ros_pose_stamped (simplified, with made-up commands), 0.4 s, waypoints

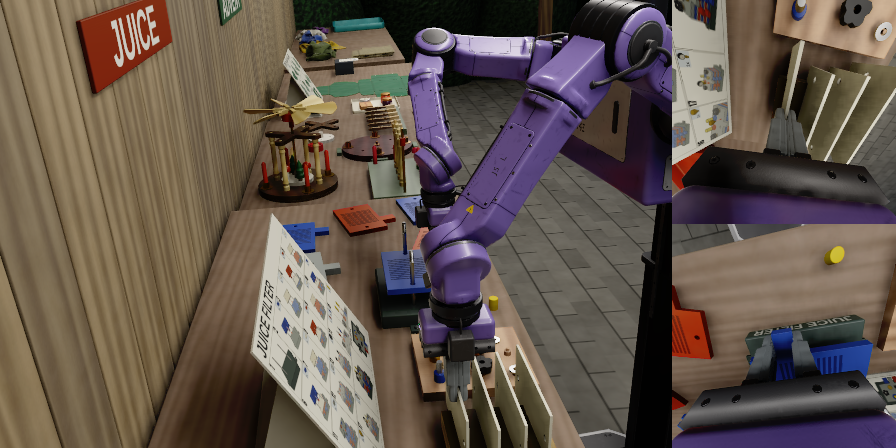R 421 -54 926, 0 0 -100, 13 99 0, 25. L 529 386 951, 0 0 -100, -99 13 0, 3. Base. Camera 761 1123 1548, -10 -91 -40, -99 15 -8
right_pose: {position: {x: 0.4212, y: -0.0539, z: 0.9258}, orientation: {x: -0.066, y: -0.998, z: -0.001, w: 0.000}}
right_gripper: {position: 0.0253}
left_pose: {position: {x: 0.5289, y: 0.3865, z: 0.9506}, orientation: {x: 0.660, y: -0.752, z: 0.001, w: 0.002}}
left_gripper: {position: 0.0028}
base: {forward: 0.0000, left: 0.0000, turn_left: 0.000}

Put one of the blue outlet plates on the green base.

right_pose: {position: {x: 0.4213, y: -0.0538, z: 0.8934}, orientation: {x: -0.066, y: -0.998, z: -0.003, w: -0.003}}
right_gripper: {position: 0.0000}
left_pose: {position: {x: 0.5287, y: 0.3865, z: 0.9503}, orientation: {x: 0.660, y: -0.752, z: 0.002, w: 0.001}}
left_gripper: {position: 0.0000}
base: {forward: -0.0001, left: 0.0000, turn_left: 0.000}
